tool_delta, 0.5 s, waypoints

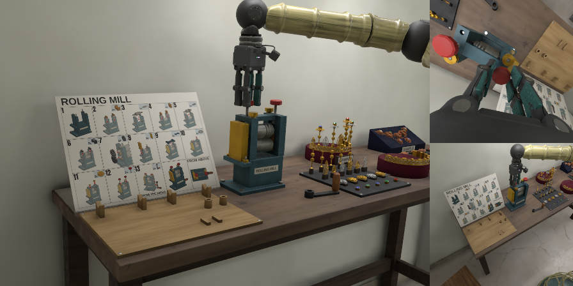R 98 146 1239, 0 100 0, -68 0 -73, 33. Base. Camera 400, 1 22 98, 100 -4 0

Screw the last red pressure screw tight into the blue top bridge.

R500500500500500557515 B500500500
